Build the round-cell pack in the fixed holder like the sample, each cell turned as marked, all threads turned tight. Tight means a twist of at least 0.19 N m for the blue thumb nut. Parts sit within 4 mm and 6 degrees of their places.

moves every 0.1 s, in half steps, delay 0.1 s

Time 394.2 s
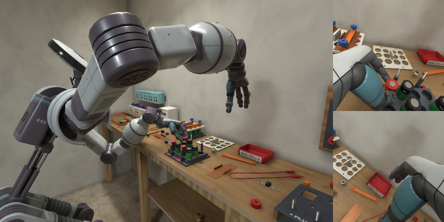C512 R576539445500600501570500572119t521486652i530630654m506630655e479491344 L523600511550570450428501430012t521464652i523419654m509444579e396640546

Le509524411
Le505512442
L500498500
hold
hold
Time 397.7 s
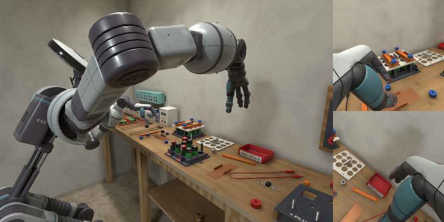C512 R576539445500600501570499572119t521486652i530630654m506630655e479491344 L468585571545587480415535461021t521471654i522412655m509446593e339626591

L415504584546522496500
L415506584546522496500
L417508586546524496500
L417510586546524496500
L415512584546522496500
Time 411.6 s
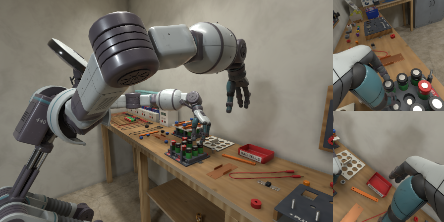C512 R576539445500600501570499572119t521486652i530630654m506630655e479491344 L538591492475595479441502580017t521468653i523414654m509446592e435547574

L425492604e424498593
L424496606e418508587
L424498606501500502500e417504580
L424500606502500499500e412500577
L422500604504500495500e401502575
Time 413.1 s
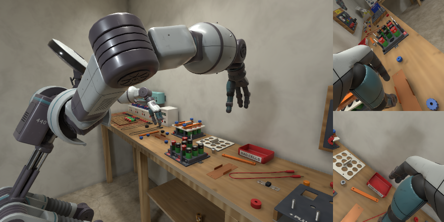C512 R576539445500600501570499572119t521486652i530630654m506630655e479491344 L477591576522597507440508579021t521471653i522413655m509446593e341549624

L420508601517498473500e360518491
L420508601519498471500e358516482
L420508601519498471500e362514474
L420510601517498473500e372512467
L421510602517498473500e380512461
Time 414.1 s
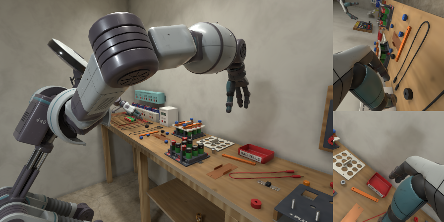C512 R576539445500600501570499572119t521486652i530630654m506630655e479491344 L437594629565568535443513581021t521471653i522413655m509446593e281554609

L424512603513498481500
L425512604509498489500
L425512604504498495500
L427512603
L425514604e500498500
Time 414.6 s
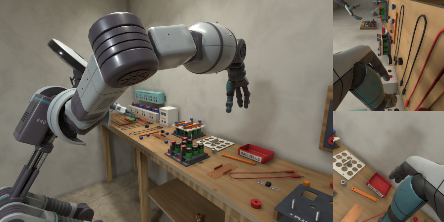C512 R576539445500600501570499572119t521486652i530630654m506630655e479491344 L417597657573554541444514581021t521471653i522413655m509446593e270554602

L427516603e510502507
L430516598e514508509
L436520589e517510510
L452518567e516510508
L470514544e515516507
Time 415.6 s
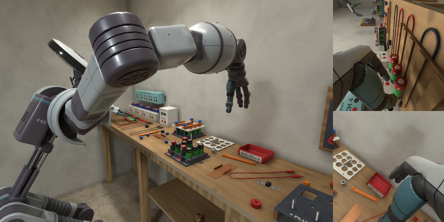C512 R576539445500600501570500572119t521486652i530630654m506630655e479491344 L393602690573554541443514581021t521471653i522413655m509446593e274558605

L500508500
L499516498
L498524497503500500500e498514497
L498530497e498524494
L497526500
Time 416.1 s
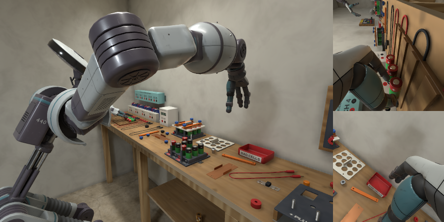C512 R576539445500600501570500572119t521486652i530630654m506630655e479491344 L393607690573554542443513581021t521471653i522413655m509446593e274561604

L498516501t500499500i500501500
L500510500t500496500i500500501
L502508499i500501500e498510497
Lt500496501i500501500e498510497
Lt500497500
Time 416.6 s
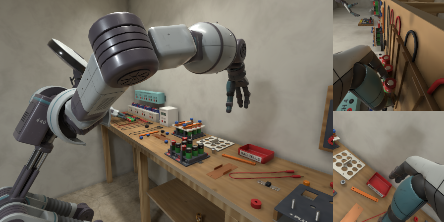C512 R576539445500600501570500572119t521486652i530630654m506630655e479491344 L392609690573554542443513581018t521468653i522413655m509446593e274562604

Lt500496500
Lt500495500
hold
Lt500496500
Lt500496500
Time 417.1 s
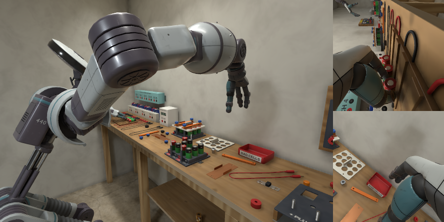C512 R576539445500600501570499572119t521486652i530630654m506630655e479491344 L392609690573554542443513581012t521462653i522413655m509446593e274563604

Lt500497499i501506499m500500499
Lt501488496i502515496m500500497
Lt502480493i504524494m500501496
L503504500t503477492i504526493m500501496
L503496498i504525493m500500496
L505484494498498501500m500500496
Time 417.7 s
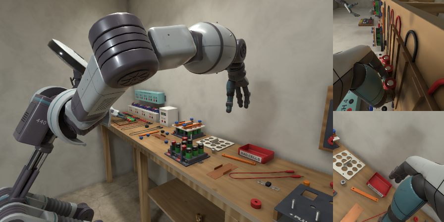C512 R576539445500600501570500572119t521486652i530630654m506630655e479491344 L392609690573554542443513581009t521460653i523415655m509446589e274563604

L516462481494494502500t502480493i503521494m500500496e488492494
L528442464488490504500t501487496i502514497m500500496
L542434442481486504500t501486496i502516496m500500496
L553436424476484505500t502483495i503518496m500500496
L564448411475484506500t502480494i503520495m500500497
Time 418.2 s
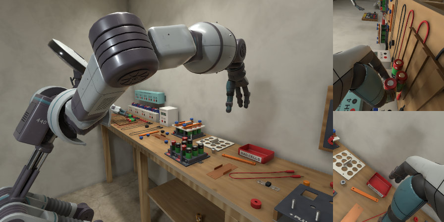C512 R576539445500600501570500572119t521486652i530630654m506630655e479491344 L400597680567561542436520574009t522461653i523415655m509446582e270557601

L569458408474484505500t502478493i503523494m500499497
L572466405474484505500t502477492i503524493
L572470405474482505500m500498499
L572472402474482505500i504523493e515494511
L574474401474484505500e521496515
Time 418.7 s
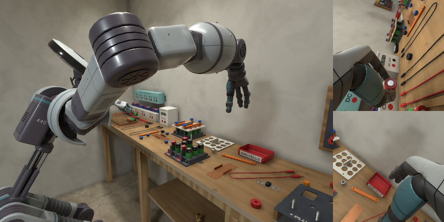C512 R576539445500600501570500572119t521486652i530630654m506630655e479491344 L416589657558573537424530558010t522461653i523416655m509445579e269555601

L574478401474484505500
L575482403474482505500
L573482404474482505500
L574480401472482506500
L572482402472482506500
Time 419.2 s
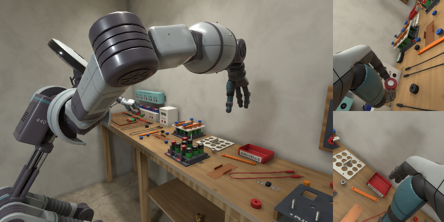C512 R576539445500600501570500572119t521486652i530630654m506630655e479491344 L436583631548583527415538536010t522461653i523416655m509444579e278556607

L573484404474482505500e574520533
L573488404474482505500e584520533
L573488404474482505500e592524531
L572486402474482505500e600528528
L572488402474482505500e608530525
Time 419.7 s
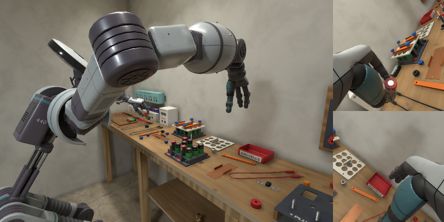C512 R576539445500600501570500572119t521486652i530630654m506630655e479491344 L455580604540591513408539511010t521461653i523416655m509444579e300562616

L572488402474482505500e619528520
L572490402475482506500e621530516
L572490402475482506500e628526508
L573492404475482506500e630524501
L573492404475482506500e630522494
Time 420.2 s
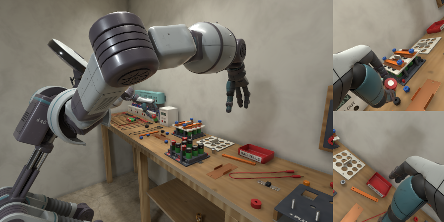C512 R576539445500600501570500572119t521486652i530630654m506630655e479491344 L475578577534594496407533486010t521461653i523416655m509444579e332570621

L571494404475482506500e629520487
L570496402475482506500t504477492e626520479
L571496404475482506500e628518471
L572494402475482503500e626516462
L572496402476482505500e621516456
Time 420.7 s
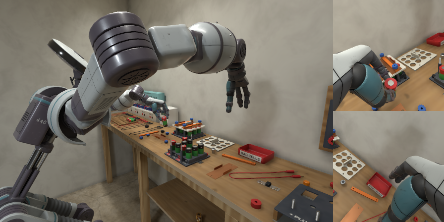C512 R576539445500600501570500572119t521486652i530630654m506630655e479491345 L496576548530592477410520462010t522461653i523416655m509444579e374576614

L571498404475482506500e618514448
L571500404475482506500e612516443
L570500402476482505500e607516436
L570500402480484503500e598496441
L570502402487488502500e592488440
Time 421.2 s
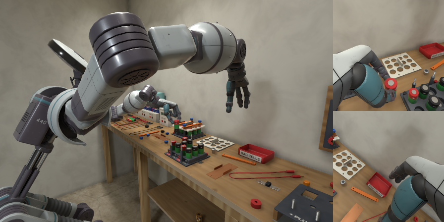C512 R576539445500600501570500572119t521486652i530630654m506630655e479491344 L515576521530587461417504444010t522460653i523416655m509444579e404578598

L570504402491494502500e589492432
L567508406e581496431
L562512415499498498500e570496436
L546510437
L529506459
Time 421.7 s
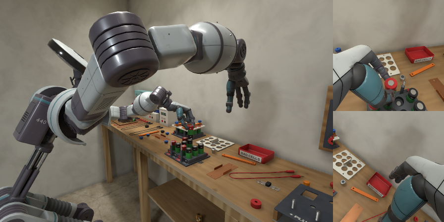C512 R576539445500600501570500572119t521486652i530630654m506630655e479491344 L533578496531585457420499440010t522460653i523416655m509444579e424576581

L513502483
L502500496
hold
hold
L500508500
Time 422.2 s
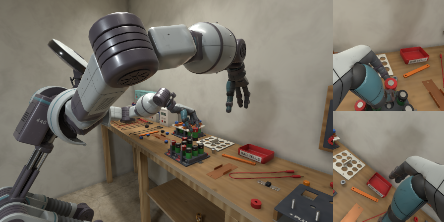C512 R576539445500600501570500572119t521486652i530630654m506630655e479491344 L536579493532585457420500440010t522460653i523416655m509444579e426577579

L500520500
L500540500503502500500
L498554501e488522501
L498560501501500502500e487526502
L500556500e487528499
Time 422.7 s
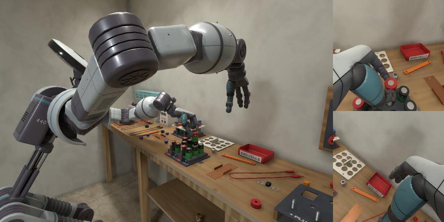C512 R576539445500600501570500572119t521486652i530630654m506630655e479491344 L536588493531585458419500441010t522460653i523416655m509444579e423582579

L500548500e489526498
L500534500e490518500
L500522500
L500512500
L500506500
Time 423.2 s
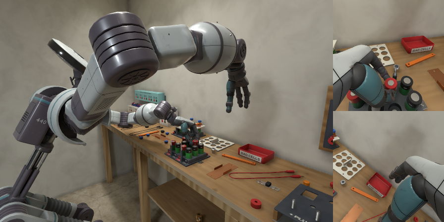C512 R576539445500600501570500572119t521486652i530630654m506630655e479491344 L536598493531585458420500441010t522460653i523416655m509444579e421586579

hold
hold
hold
Lt502488497i501512497
Lt500501500i500501500
Li500499500
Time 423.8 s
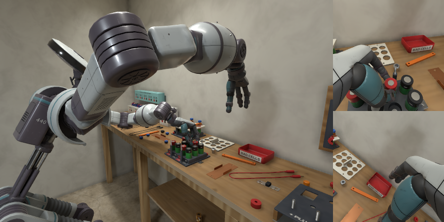C512 R576539445500600501570500572119t521486652i530630654m506630655e479491344 L536599493531585458420500441011t522461653i523415655m509444579e421587578

hold
Lt500500499i500499500
Lt500501500
Lt500505500i499496500m500500501
Lt500510500i499495499m500501506
Lt500508500i499497499m500500507
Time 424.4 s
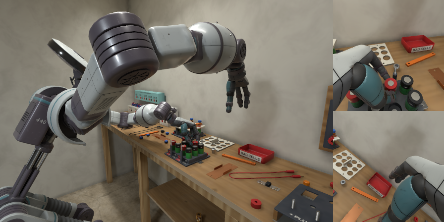C512 R576539445500600501570500572119t521486652i530630654m506630655e479491344 L536599493531585458420500441017t522465653i522411655m509444579e421587578

Li500500499m499500507
L500496500i500502500m499500507
L500488500i500503500m500501506
L495472506t500499500i500501500m500501505
L487454517t500498500
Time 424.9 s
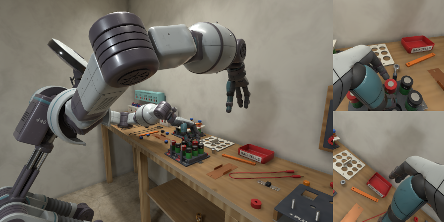C512 R576539445500600501570500572119t521486652i530630654m506630655e479491344 L536598493531585458420500441023t521472653i522411654m508445590e421586579

L474442536t501490499i501508499m500500499e485470533
L458438558t500500501i500502500m500500501e466468552
L444446579t500495499i501505499m500500499e446476565
L434458593t499505501i499497501m500500502e428486570
L430470601m500500501e413492571
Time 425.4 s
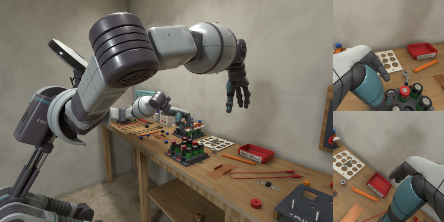C512 R576539445500600501570499572119t521486652i530630654m506630655e479491344 L525582507531585458420500440016t522467653i523415654m509446592e411579593

L427478603e405494570
L425484604503502500500t500502500e398494567
L425488604509506498500e392492562
L424488603518512497500e387482558
L424492603526516495500e384474555
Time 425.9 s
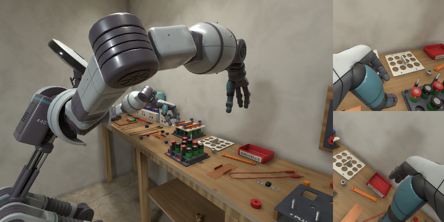C512 R576539445500600501570499572119t521486652i530630654m506630655e479491344 L506577535531587461418504443021t521471653i522412655m509446593e383577610

L426494602531518495500e379474549
L427496600532520494500e376472541
L424498600534520492500e372472532
L423500598534520492500e366478524
L424500600534520492500e362480514
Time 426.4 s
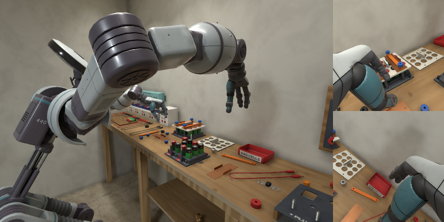C512 R576539445500600501570499572119t521486652i530630654m506630655e479491344 L487576560532593481411522460022t521471653i522412655m509446593e356571619

L424502600534520492500e360478506
L424504600534520492500e360474498
L424506600534520492500e363474489
L424508600536520491500e366472479
L424508600536520491500e368468473
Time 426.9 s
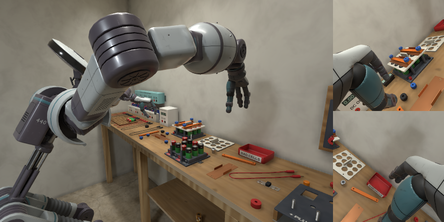C512 R576539445500600501570499572119t521486652i530630654m506630655e479491344 L467577588538592506408538487022t521471653i522412655m509446593e318565620

L423512601534520492500e376466467
L423514601534520492500e387468461
L427514596534520492500e402466460
L432514590532518494500
L438514585528516494500
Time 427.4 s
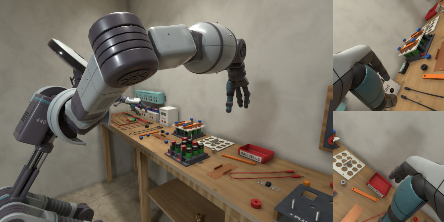C512 R576539445500600501570499572119t521486652i530630654m506630655e479491344 L447579615548584527412544519022t521471653i522412655m509446593e286556611

L446514575526514495500
L451514568524512495500
L453514564524512495500
L453514561522512496500
L455516557522514496500
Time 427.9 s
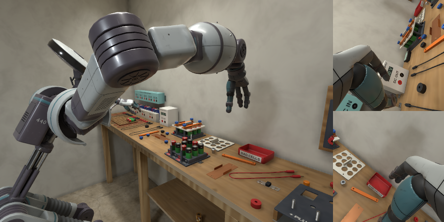C512 R576539445500600501570499572119t521486652i530630654m506630655e479491344 L431582637557572540419541542022t521471653i522412655m509446593e270551602

L455516557521514495500
L453518561522512496500
L451520565524512495500
L449522569525514494500
L444528576528516494500
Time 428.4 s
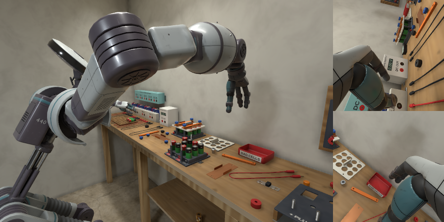C512 R576539445500600501570499572119t521486652i530630654m506630655e479491344 L420586652564562545426535557022t521471653i522412655m509446593e265551599

L438538585531518495500
L444542579530516493500
L457540559525512494500
L468536544519510496500e504530499
L471534538518508497500e508538501
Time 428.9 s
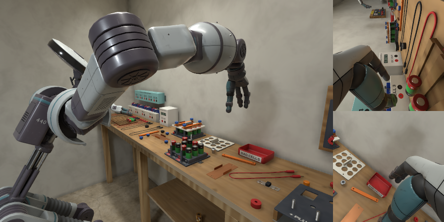C512 R576539445500600501570499572119t521486652i530630654m506630655e479491344 L405595673575544549439521576022t521471653i522412655m509446593e265557598

L475538533516508498500e511542502
L478532528513506498500e511538502
L487522517509504498500
L495508506
hold
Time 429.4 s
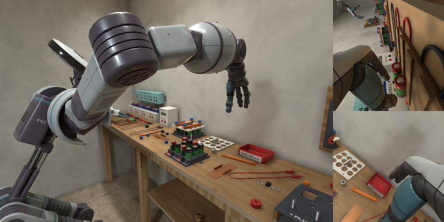C512 R576539445500600501570500572119t521486652i530630654m506630655e479491344 L400603680579537548444514582022t521471653i522412655m509446593e267564598

hold
L503508498
L503516498501498502500
L502526496e498520494
L502528496e502534493
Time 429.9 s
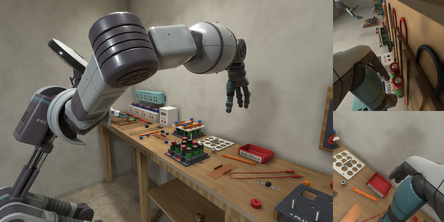C512 R576539445500600501570500572119t521486652i530630654m506630655e479491344 L400605680579537549443512581022t521471653i522412655m509446593e267566598

L500526497e504530495
L500516500t500498500i500502500e502518496
L502514499t500494500i501505500e503518498
L502512499i501505500e499512496
Lt500495500i500499500e502510499
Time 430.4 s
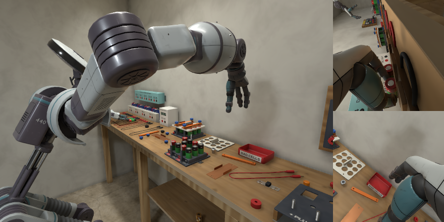C512 R576539445500600501570499572119t521486652i530630654m506630655e479491344 L400609679579537549444513581017t521468653i523416655m509446593e268572597

L503508500t500496500
Lt500496500
Lt500496500
Lt500499500
Lt500493498i501509498m500500498
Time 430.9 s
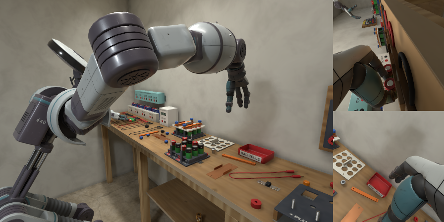C512 R576539445500600501570499572119t521486652i530630654m506630655e479491344 L400609679579537549444513581012t521463654i522415655m509446593e268573597

Lt502484495i503518496m500501496
Lt502476492i504525493
Lt503477492m500500496
Lt503477492m500500496
Lm500500496
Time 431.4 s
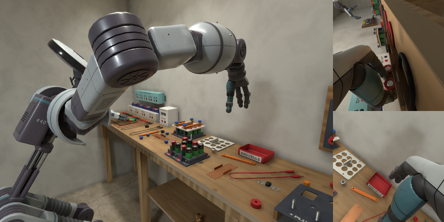C512 R576539445500600501570499572119t521486652i530630654m506630655e479491344 L400609679579537549444513582009t520461653i523417655m509446588e268573597

Lm500500496
L503504500500498503500
L503496498m500500496
L505484494e496496498
L516462481494498505500m500500497e493490498
